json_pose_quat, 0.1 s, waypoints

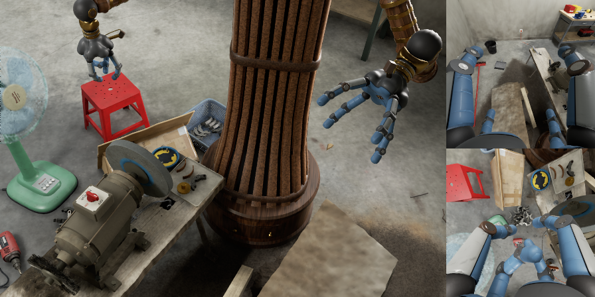R 130 -666 879, -1 4 -100, 99 -12 -2, 29, tips 0 -25 179, 48 0 179, 0 24 178, 26 0 113. L 641 194 1223, 66 -56 -50, -13 -74 66, 195, tips 0 110 179, 110 0 179, 0 -110 179, -110 0 179. Base. Camera 1488 -30 2021, -67 -7 -74, -14 99 3
{"right": {"position": [0.130, -0.666, 0.879], "rotation": [0.021, -0.747, -0.665, -0.009], "gripper": 0.029, "thumb": [0.000, -0.025, 0.179], "index": [0.048, 0.000, 0.179], "middle": [0.000, 0.024, 0.178], "ring": [0.026, 0.000, 0.113]}, "left": {"position": [0.641, 0.194, 1.223], "rotation": [0.354, 0.862, 0.070, 0.355], "gripper": 0.195, "thumb": [0.000, 0.110, 0.179], "index": [0.110, 0.000, 0.179], "middle": [0.000, -0.110, 0.179], "ring": [-0.110, 0.000, 0.179]}, "base": [0.000, 0.000, 0.000]}

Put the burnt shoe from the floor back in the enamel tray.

{"right": {"position": [0.165, -0.698, 0.849], "rotation": [0.034, -0.738, -0.674, -0.012], "gripper": 0.028, "thumb": [0.000, -0.024, 0.178], "ring": [0.026, 0.000, 0.114]}, "left": {"position": [0.642, 0.194, 1.223], "rotation": [0.354, 0.864, 0.072, 0.351]}}
